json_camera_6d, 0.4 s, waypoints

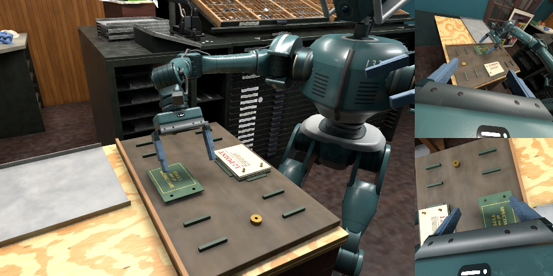R -43 54 689, 26 96 -9, -88 20 -42, 110. L 317 -95 524, -90 29 32, 10 -57 82, 110. Base. Camera 490, 2 -89 -47
{"right": {"position": [-0.043, 0.054, 0.689], "rotation": [0.389, -0.187, -0.902, -0.884, 0.200, -0.423], "gripper": 0.110}, "left": {"position": [0.317, -0.095, 0.524], "rotation": [-0.421, -0.768, -0.482, 0.105, -0.569, 0.815], "gripper": 0.110}, "base": [0.000, 0.000, 0.000]}

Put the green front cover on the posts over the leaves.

{"right": {"position": [-0.071, 0.066, 0.684], "rotation": [0.391, -0.193, -0.900, -0.884, 0.194, -0.425], "gripper": 0.110}, "left": {"position": [0.317, -0.095, 0.524], "rotation": [-0.421, -0.768, -0.482, 0.105, -0.570, 0.815], "gripper": 0.110}, "base": [0.000, 0.000, 0.000]}
